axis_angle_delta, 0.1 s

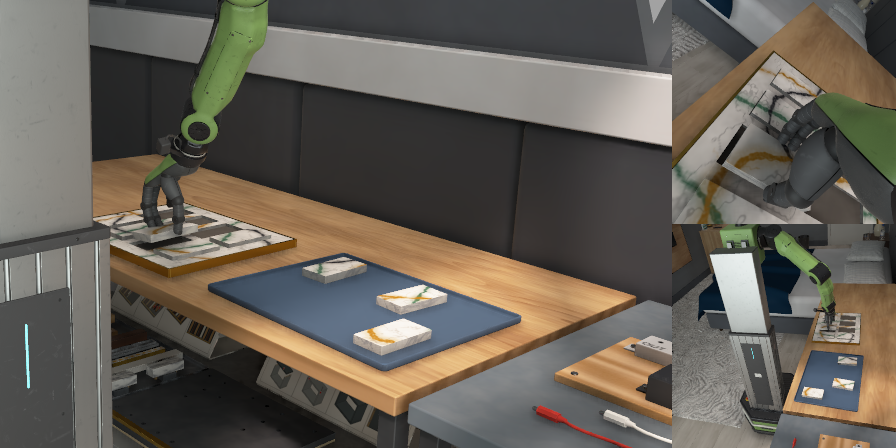R 118 -445 48, -11 -2 -99, 99 -2 -10, 49, tips 15 14 125, 23 79 125, 6 79 125, -11 43 56. Base. Camera -1215 580 518, 64 -72 -26, -73 -68 5

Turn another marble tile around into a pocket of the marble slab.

position: 0.1 0.1 -0.2; rotation: -0.61 -0.77 -0.18 0.5; gripper: 3.5; thumb: 0.4 4.4 -1.4; index: -0.2 -2.3 -0.5; middle: -0.1 -2.2 -0.7; ring: 0.0 0.0 0.0
base: 0.0 0.0 0.0
